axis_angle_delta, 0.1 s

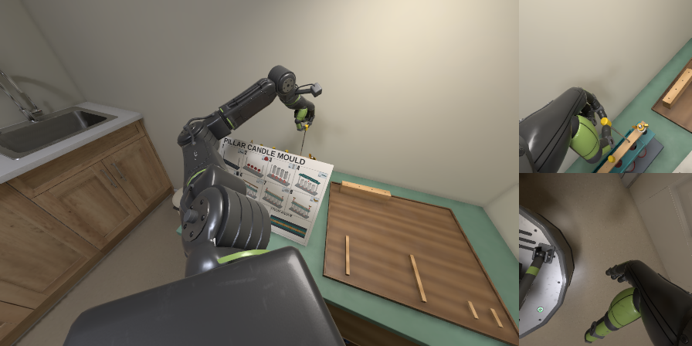R 123 -332 437, -71 23 -67, 61 -28 -74, 96, tips 15 -12 123, 21 106 124, 4 106 125, -13 107 122, -28 104 102. L 391 608 1107, 13 -10 -99, -86 -50 -6, 3, tips 17 -33 106, 18 -58 108, 6 -44 66, -10 -42 59, -22 -40 54. Base. Head 73 42. Camera 45 82 1427, 22 71 -67, 96 -29 0

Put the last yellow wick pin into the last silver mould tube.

right position: 0.0 0.0 0.0; thumb: 0.0 0.0 0.0; index: 0.0 0.0 0.0; ring: 0.0 0.0 0.0
left position: 0.0 -0.1 -0.9; gripper: 0.0; thumb: 0.0 -0.1 -0.1; index: 0.0 0.3 -0.2; middle: 0.0 0.0 0.0; ring: 0.0 0.0 -0.1; little: 0.1 -0.1 0.0
base: 0.0 0.0 0.0
